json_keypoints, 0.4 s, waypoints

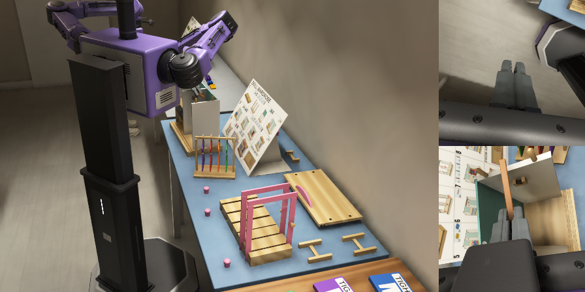R 368 -60 261, -12 -69 -71, -81 49 -33, 7. L 444 370 348, 0 0 -100, -50 -87 0, 4. Base. Camera -997 -1128 962, 72 50 -49, 58 -82 1
{"right": {"points": [383.0, 22.4, 346.3, 379.1, -66.8, 265.1, 357.3, -53.7, 256.1]}, "left": {"points": [443.6, 370.7, 467.8, 437.6, 359.9, 347.8, 449.7, 381.1, 347.8]}, "base": [0.0, 0.0, 0.000]}

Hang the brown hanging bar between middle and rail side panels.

{"right": {"points": [387.1, 26.0, 333.7, 380.1, -61.6, 251.4, 363.9, -51.8, 244.8]}, "left": {"points": [443.4, 370.5, 467.9, 436.8, 358.6, 347.9, 450.3, 382.2, 347.9]}, "base": [0.1, 0.0, -0.001]}
